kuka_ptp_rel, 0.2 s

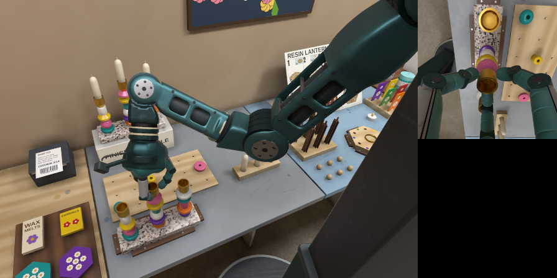R joints -75 22 91 43 -113 99, 120 411 198, 1 0 -100, 99 -12 1, 30, tips 0 -23 152, 20 12 152, -21 12 152. Torso joints 827. Base. Camera -283 315 730, 73 -7 -68, -7 -100 3

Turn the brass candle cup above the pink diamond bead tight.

PTP_REL {A1 -0.11, A2 0.12, A3 -0.21, A4 -0.05, A5 -0.35, A6 -0.14}
GRIP(30.1)
SET_thumb({thumb_x 0.0, thumb_y -1.0, thumb_z 0.0})
